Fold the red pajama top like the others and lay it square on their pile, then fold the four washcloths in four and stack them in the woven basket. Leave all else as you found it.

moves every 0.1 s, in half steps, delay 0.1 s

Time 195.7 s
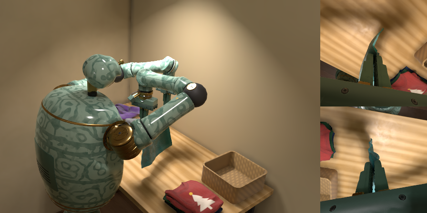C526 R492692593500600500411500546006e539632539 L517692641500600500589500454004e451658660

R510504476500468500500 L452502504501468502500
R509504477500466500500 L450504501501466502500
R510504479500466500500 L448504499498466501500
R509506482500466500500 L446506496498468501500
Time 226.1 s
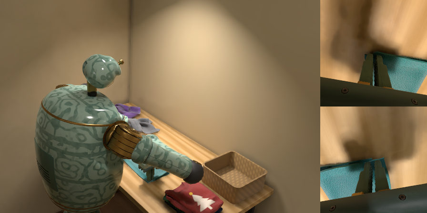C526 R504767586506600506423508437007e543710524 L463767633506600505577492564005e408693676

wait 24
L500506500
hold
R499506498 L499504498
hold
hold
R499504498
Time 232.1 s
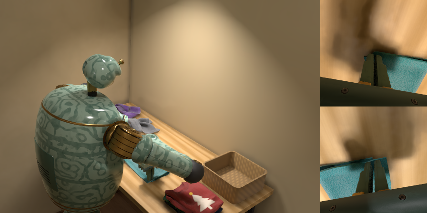C526 R504766586505600505423508436006e544709524 L463766633505600505577493564004e408692677

R503472505502500496500 L505474504504500495500
R506476505504500495500 L506478505504500495500
L503488505
L500496500
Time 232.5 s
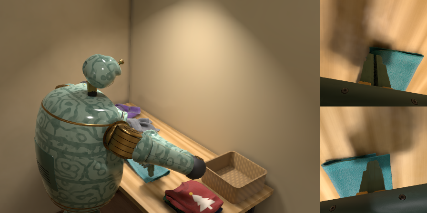C526 R505761587508599507423511437000e545705526 L464761634509599507576489564004e408690677

R500500500
L500500500500502500500
hold
hold
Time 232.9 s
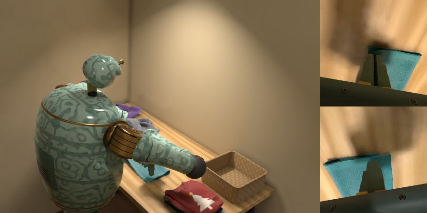C526 R505760587508599507423511437000e546705526 L465760634509599507577489563004e408689678

hold
R492500496498500501531
R484502494498500504500
R484504494498500504500
R486508493498500504500
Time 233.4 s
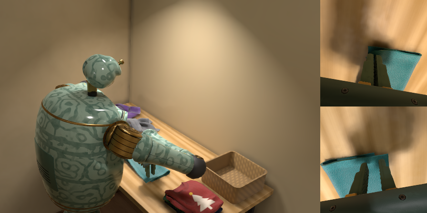C526 R504760586507600506423509437031e545705526 L464760634509599507577489563004e408689678

R491514494
R496520498
R499520498
R499518498
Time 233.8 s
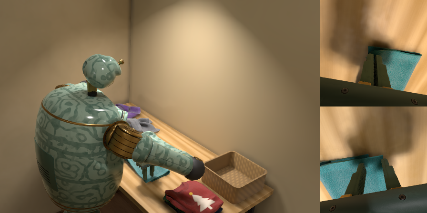C526 R502764585505600505423507437031e544707526 L464760634509599507577489563004e408689678

hold
hold
hold
R500502500
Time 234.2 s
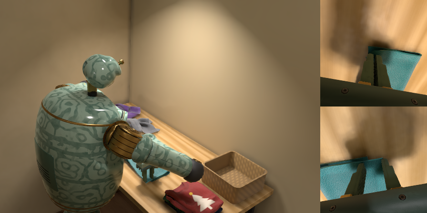C526 R502766585505600505423507436031e544709525 L464760634509599507577489563004e408689678

R500504500
R499504498
R499504498
R500504500
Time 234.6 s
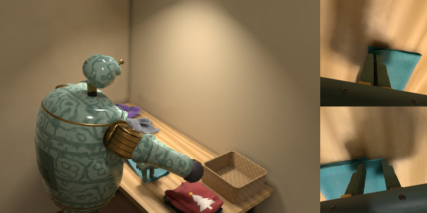C526 R502767585506600505423507436031e543709525 L464760634509599507577489563004e408689678

R500504500
hold
R500504500
hold
hold
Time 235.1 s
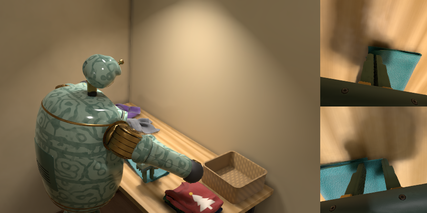C526 R502768585506600505423507437031e543710525 L464760634509599507577489563004e408689678

R499502498498500501490
R499502498498500501490
R499504498500498500490
R499504498500498500490
